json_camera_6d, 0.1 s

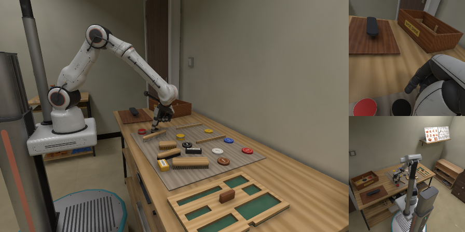R -120 58 1124, -36 87 33, 18 -29 94, 37, tips 21 26 177, 22 107 178, 9 61 105, -14 57 94, -30 55 84. Base. Camera 440, 1 -96 -29
{"arm": {"position": [-0.120, 0.058, 1.124], "rotation": [-0.916, -0.398, 0.056, 0.182, -0.286, 0.941], "gripper": 0.037, "thumb": [0.021, 0.026, 0.177], "index": [0.022, 0.107, 0.178], "middle": [0.009, 0.061, 0.105], "ring": [-0.014, 0.057, 0.094], "little": [-0.030, 0.055, 0.084]}, "base": [0.000, 0.000, 0.000]}

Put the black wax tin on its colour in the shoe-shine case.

{"arm": {"position": [-0.120, 0.060, 1.124], "rotation": [-0.915, -0.399, 0.056, 0.183, -0.286, 0.941], "gripper": 0.037, "thumb": [0.021, 0.025, 0.177], "index": [0.022, 0.107, 0.178], "middle": [0.009, 0.062, 0.104], "ring": [-0.014, 0.057, 0.093], "little": [-0.030, 0.055, 0.085]}, "base": [0.000, 0.000, 0.000]}
